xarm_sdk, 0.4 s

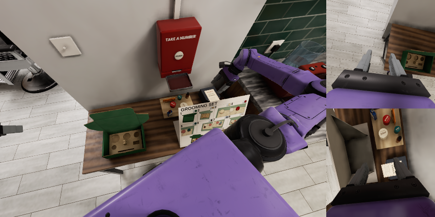R 357 -579 243, 12 39 -91, 94 -34 -2, 71. L 571 385 366, 40 -14 -91, -34 -94 0, 50. Base. Head -32 60. Camera 107 -36 831, 43 -27 -86, -53 -85 0
right.set_servo_cartesian([357.0, -578.5, 243.2, -178.9, -23.8, 69.6])
right.set_gripper_position(646)
left.set_servo_cartesian([571.1, 384.6, 366.1, -180.0, -25.0, -20.0])
left.set_gripper_position(454)
base.move(0.0, 0.0, 0.0)
head.move(-32.0, 59.6)

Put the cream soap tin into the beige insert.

right.set_servo_cartesian([398.2, -517.6, 155.6, -179.7, -27.4, 69.9])
left.set_servo_cartesian([571.6, 385.1, 365.5, -180.0, -25.0, -20.0])
head.move(-31.8, 59.6)
